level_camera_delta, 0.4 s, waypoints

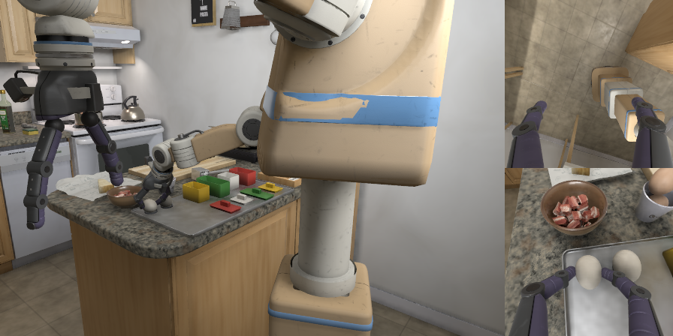R -321 430 1120, -38 82 44, 76 0 65, 35, tips 0 -27 146, 0 25 146. L -209 155 436, 0 100 0, 23 0 97, 126, tips 0 75 146, 0 -74 147. Base. Camera 1376, 0 27 96, 100 -1 0

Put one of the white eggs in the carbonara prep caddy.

R500496500500500500484t500511497i500487497 L500500500 B500500500
